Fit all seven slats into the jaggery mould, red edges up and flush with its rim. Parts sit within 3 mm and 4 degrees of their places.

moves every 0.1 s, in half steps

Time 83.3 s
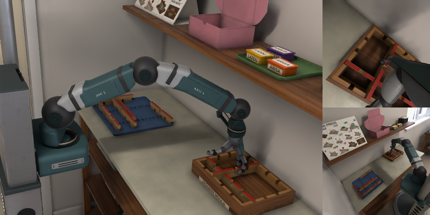C525 R569708569443580482576560524096t515464606i523630607m502630608e494618567

hold
R497498500i474503491m523489502
R497496500
R497494500
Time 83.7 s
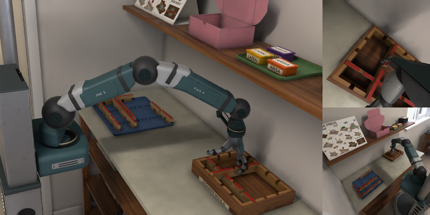C525 R568708568443580482576560524096t515464606i523631607m502630608e494618567

R499494498
R500496500i474502492
hold
hold
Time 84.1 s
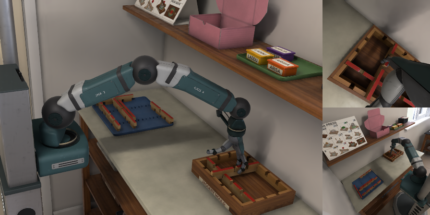C525 R568707568443580482576560524096t515464606i523630607m502630608e494617567

hold
Ri474501492
R500500500500498500500
hold
R500504500
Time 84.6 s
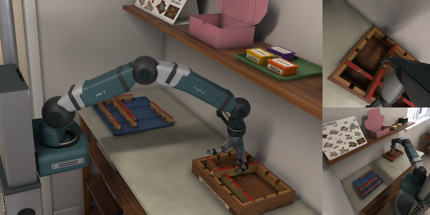C525 R568707568443580481576560525096t515464606i523630606m502630608e494617567

R500508500i474502493
R500510500m523490503
R499512498i474502493
R499512498
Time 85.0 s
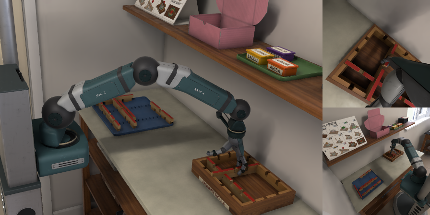C525 R568709568443580481576560525096t515464606i523630607m502630608e494618567

R500510500
Ri474501493
hold
R500502500500500503500
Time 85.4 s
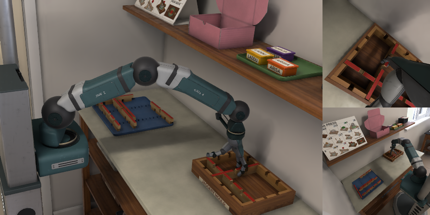C525 R568710568444580481577559525096t515464606i523630607m502630608e495618567

Ri474500493
hold
Ri478500496m520492503
Ri500495506m500511494
Rm502505500
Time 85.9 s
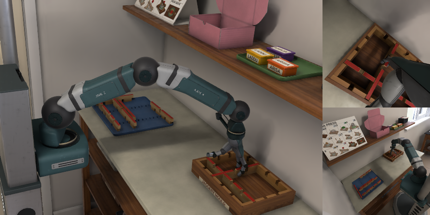C525 R569710568443580481576560525096t515464606i524630608m502631608e495618567

Rm504503501
Rm506499504
Ri499497502m508497505
Ri499497503m508497506
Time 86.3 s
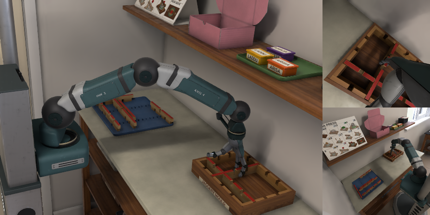C525 R569710568443580482576560524096t515464606i526625612m503637609e495619567

Ri499497503m509498504
Ri498496503m509501502
Ri498496503m508506497
Ri499496503m507510492
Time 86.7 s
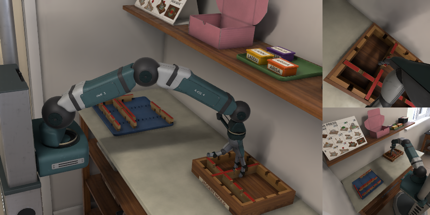C525 R569710568443580482577560524096t515464606i526623615m505641609e495619567

Rm506513488
Ri499497502m505513487
Ri499497502m503512487
R499498508500508500500i499496502m501508490
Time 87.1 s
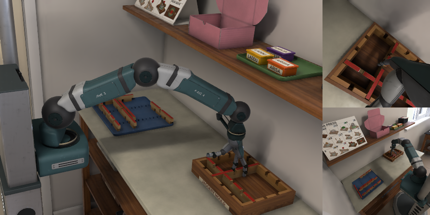C525 R568710568442580482576560524096t515464606i526619618m505656595e495619567

R497498515500524500500i500496502m499502498
R497498521500534500500i500497502m497494509
R497500521500538500500m497492511
R498498523500538500500m499494509
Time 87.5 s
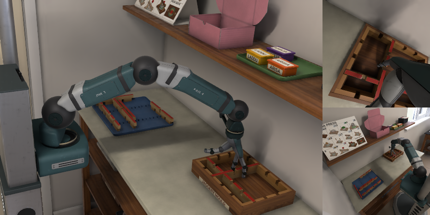C525 R568710572440580495579560507096t515464606i526616620m503653600e494618568

R500494521500538500500m501497505
R503488521500540500500
R504480520500540500500m501499502
R496472522500528500500
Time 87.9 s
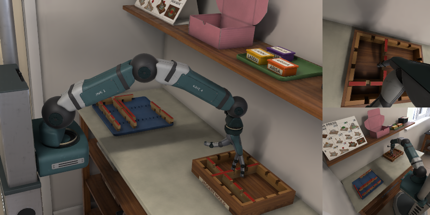C525 R568707578441580513578560483096t515464606i526615620m504650605e493616569

R481462524
R460458537500504500500
R442460555500504500500m502498502
R421468576500504500500m508492509
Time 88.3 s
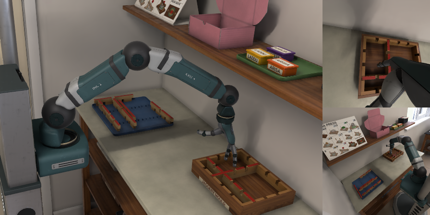C525 R561700585442580516577560479096t515464606i526615620m503651604e487607572

R408476587500504500500m504496504
R403486589500504500500m500499500
R400492592500504503500m498502498
R398496596500506503500
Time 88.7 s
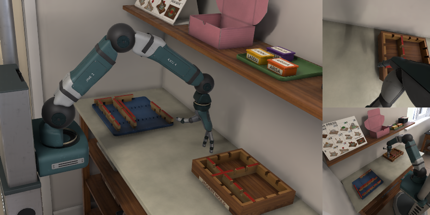C525 R542697603443580518577560477096t515464606i526615620m505648607e473594579

R398496596500506500500
R399496595500506500500
R399498595500506500500
R399498595498506501500
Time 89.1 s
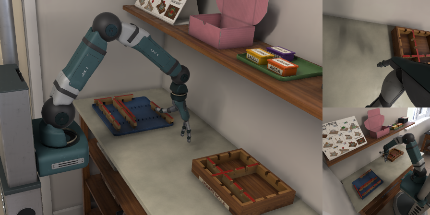C525 R518696625444580521575560473096t515464606i526615620m505649606e461587586

R398498596498506501500
R399500595500506500500
R401502596500506500500
R401502596500506500500
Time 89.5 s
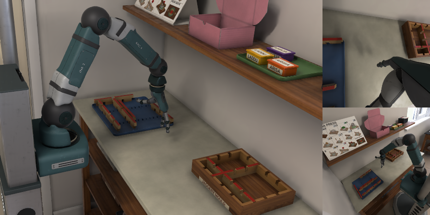C525 R497696644444580523574560470096t515464606i526615620m505649606e450584591

R399504595500506500500
R399506595500506500500
R399508597500506500500
R399510597500506500500
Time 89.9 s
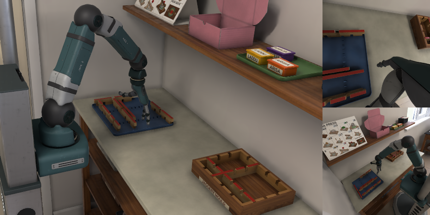C525 R476698664445580525573560467096t515464606i526615620m505649606e443584598

R399512597500506500500
R399510597500506500500
R399510597500506500500
R401510596500506500500
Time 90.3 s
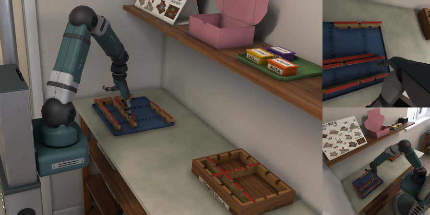C525 R455700683446580527571560463096t515464606i526615620m505649606e437587608

R402510595500506500500
R410508588502506499500
R422506578
R442504558502504499500
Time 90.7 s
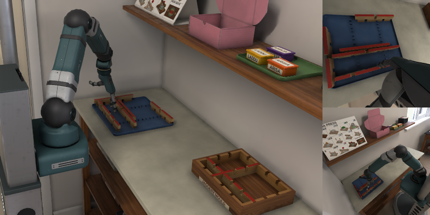C525 R437702700447580529570560461096t515464606i526615620m505649606e430593619

R460504540
R479502521
hold
hold
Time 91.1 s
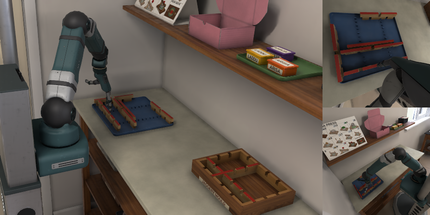C525 R433702704448580530569560460096t515464606i526615620m505649606e428595622

hold
R500500500500500500500i498509495m500491508
Ri499507496m499485512
Ri499506496m499485512
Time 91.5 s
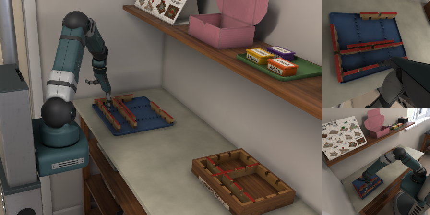C525 R433702704448580530569560460096t515464606i525621617m504639615e428595622

Ri500506496m499485510
Ri500506496m500488507
Rm500492504
Ri501506496m500495502
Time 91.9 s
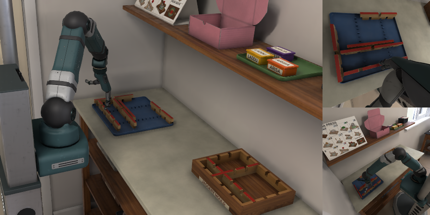C525 R433702704448580530569560460096t515464606i525626614m504626623e428595622

Ri501506495m500496500
Ri501506495m500496500
Ri501506495m500496500
Rm500494501
Ri500506495m500494501
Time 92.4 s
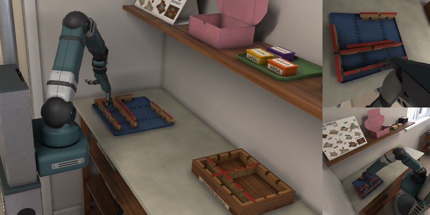C525 R433702704448580530569560460096t515464606i526632609m504619624e428595622

Ri500505495m500494501
R500504500i500505495m500497500
R499506498i501505495
R499508498
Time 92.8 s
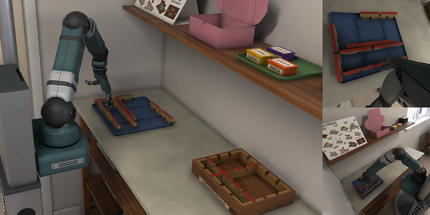C525 R433703704448580530569560460096t515464606i526637604m504613625e428595622

R497510497i501505495
R497510497i500505494
R496510498i500505494
R496510498i500505494
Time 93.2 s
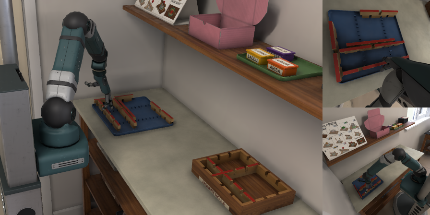C525 R433705703448580530569560460096t515464606i526642599m504613624e428596623

R497512497i501505494
R499522498i501503497
R500534500
R500536500i500499501
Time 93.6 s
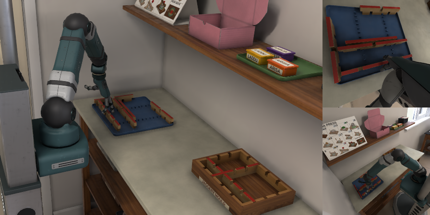C525 R432709703448580530569560460096t515464606i527645595m504613624e428597625

R502528499i500498502
R502514499
hold
hold
hold
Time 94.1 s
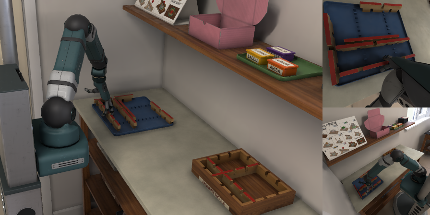C525 R433713703448580530569560460096t515464606i527643597m504613624e428599627

R508500509500520500500i494489509m500515486
R516500518500542500500m500516486
R521500521500552500500i495490508m500511489
R523500520500552500500i495490506m502508492
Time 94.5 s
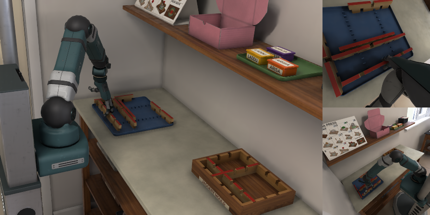C525 R436713706456580541558560445096t515464606i526637602m501624614e429600628

R523500517500552500500i494489506m504510491
R524500516500552500500i494490506m504510491
R527500513500552500500i493492505m505509493
R526498512500550500500i493493504m506506495
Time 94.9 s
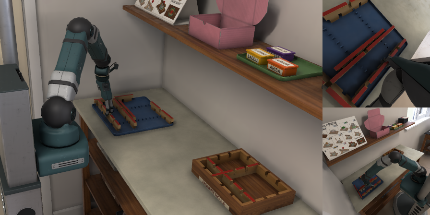C525 R441713710474580554535560428096t515464606i524629607m501631606e430603630

R517496507500532500500i492494503
R507492502i492496502m507503499
R502482499i493498501m507501500
R500472500i493499501m507500501
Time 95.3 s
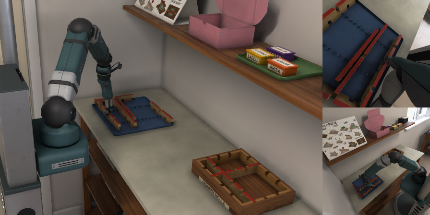C525 R444711711482580557524560424096t515464606i523626609m502634605e431603630

R500460500i492500500m508499501
R500450497500500500500m508499502
R509446489i492502499m508497503
R524446479i492503497m509495504
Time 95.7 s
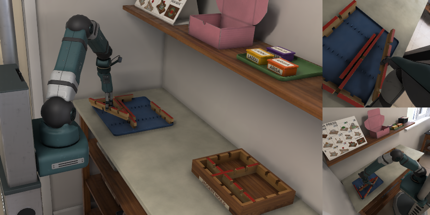C525 R444702711482580558524560424096t515464606i522625611m502636605e430599626

R547456462i492504497m509494504
R566466445i492505496m509493504
R583480428i492506495m510492504
R594488419500500500500i491506494m510491504
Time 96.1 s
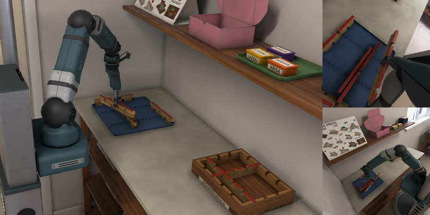C525 R457695701482580558524560424096t515464606i522626611m502635606e434592617

R601494412i491507493m510490504
R604494413500500500500i491508493
R605494410i490508492m511490505
R605494410502500499500i490509492m511490505
